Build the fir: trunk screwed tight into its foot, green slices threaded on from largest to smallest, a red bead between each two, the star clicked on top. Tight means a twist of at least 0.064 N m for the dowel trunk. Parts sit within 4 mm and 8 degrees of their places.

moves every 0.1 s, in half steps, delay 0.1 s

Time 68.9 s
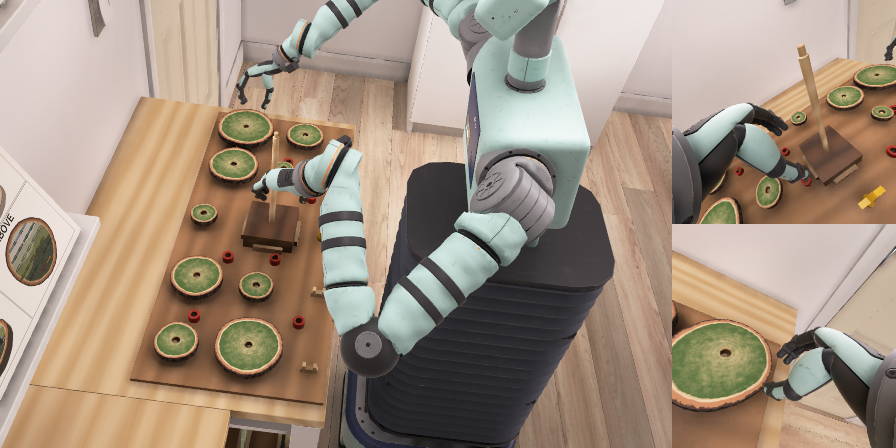C545 R478755600489594467405500531038t512514605i520565606m505565605e563674629 L499720488507593536599499484057t513495605i518426606m504426606e536715402

L489404542t500495500m500502499
L490404541t500499500i500499499
L491412547500498500500t500497500i499500500e452424554
L492432561t500501500e457440566
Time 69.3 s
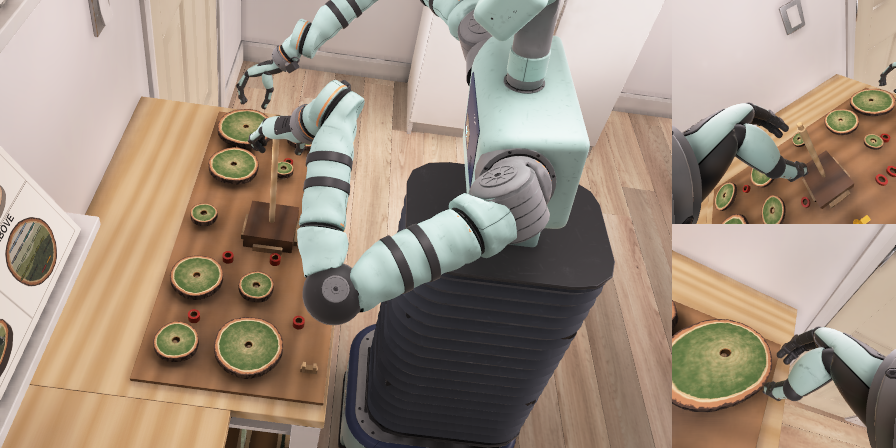C545 R478755600489594467405500531038t512514605i520565606m505565605e564674629 L496700498506593535599500485051t513492604i518428605m504429605e520697412

L496470569500498500500i500501500e469470570
L500524567
L505566561500498503500
L509584556
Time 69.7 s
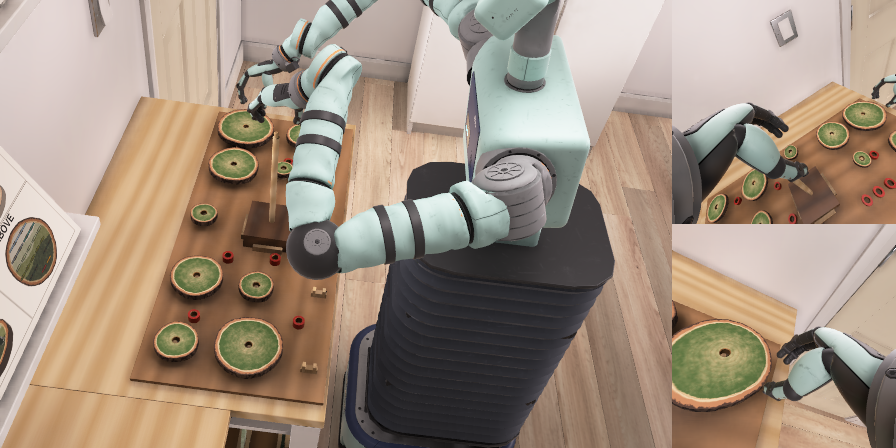C545 R478755600489594467405500531038t512514605i520565606m505565605e564674629 L495699513506594535599499486051t513493605i518429605m504429605e513690426

L509584553502498501500
L509586553500498500500e517570549
L510586554e521566548
L509586556502498501500
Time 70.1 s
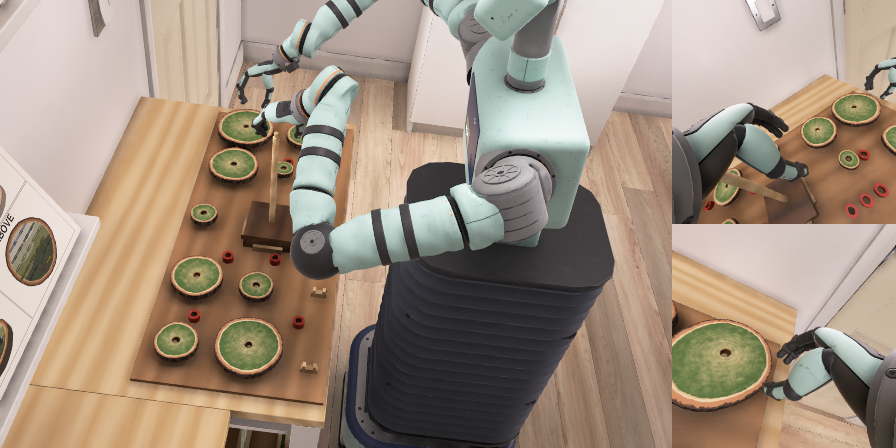C545 R478755600489594467405500531038t512514605i520565606m505565605e564674629 L496718525505594534599499488051t513493605i518429605m504429605e515703437

L509584553502498501500
L508582550
L509572543502498501500
L508552532
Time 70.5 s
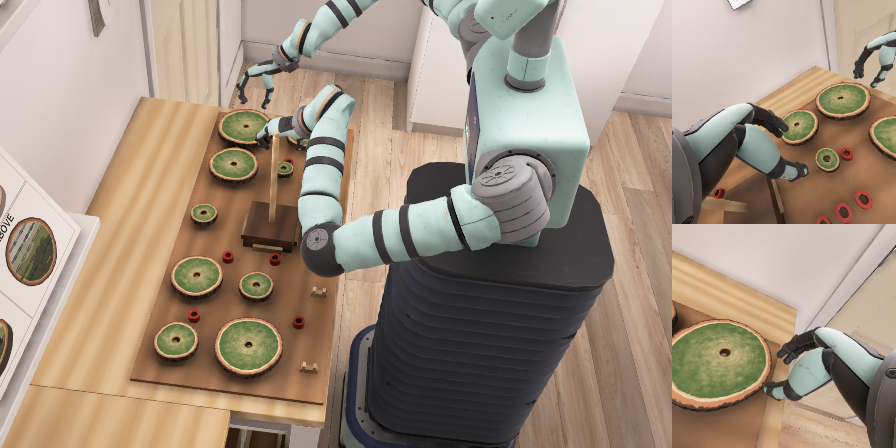C545 R478755600489594467405500531038t512514605i520565606m505565605e564674629 L497736538504594534599499489051t513493605i518429605m504429605e520713447

L506532518
L505514507
hold
L503498497500500500500
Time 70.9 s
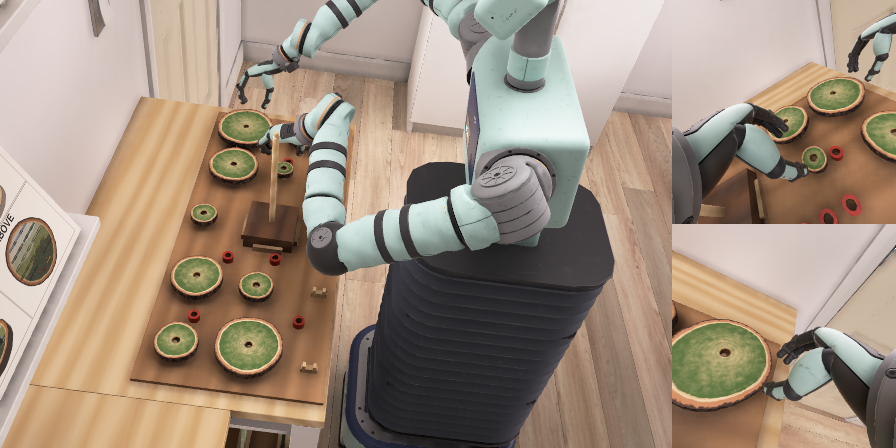C545 R478755600489594467405500531038t512514605i520565606m505565605e564674629 L498742542504594534599500490051t513493605i518429605m504429605e522717451

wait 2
L501496498
hold
L501496496
L499496494
hold
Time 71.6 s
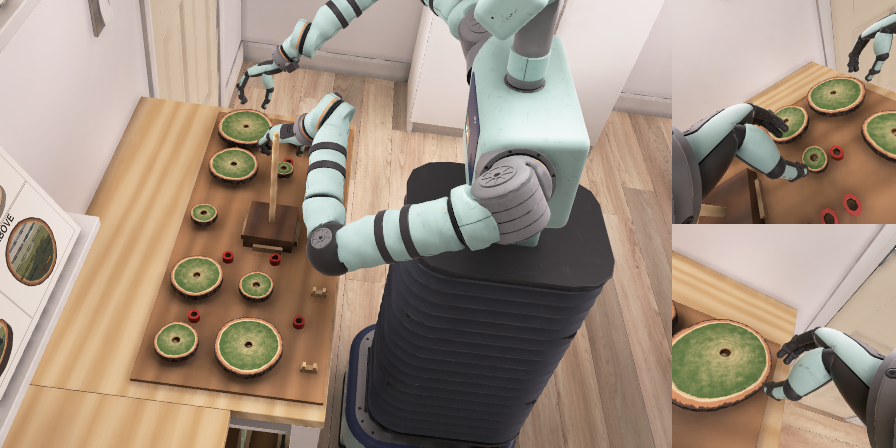C545 R478755600489594467405500531038t512514605i520565606m505565605e564674629 L498742541504594534599500490051t513493605i518429605m504429605e522717450

hold
hold
L502500501
L496510515500502497500e493488515
L488524531498504493500e489478530
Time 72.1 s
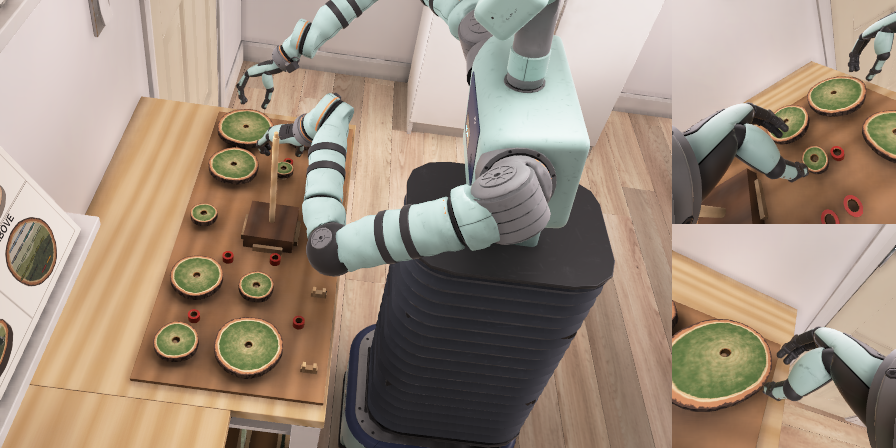C545 R478755600489594467405500531038t512514605i520565606m505565605e564674629 L497742541504594534599500490051t513493605i518429605m504429605e522717450

L479536545496504492500e490472544
L470542553496502492500e493466556
L458540556498500493500e497460564
L446532551e500458567
